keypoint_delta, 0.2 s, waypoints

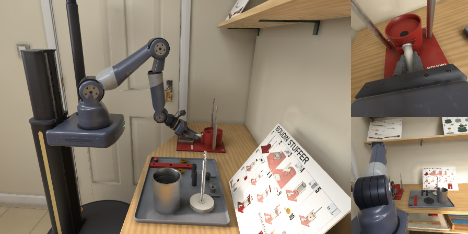R 123 502 1115, 86 50 -5, -5 -2 -100, 20. Base. Camera 546, 1 33 94, 100 -2 0

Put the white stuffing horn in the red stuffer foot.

R500501500500500514498499486 B500500500
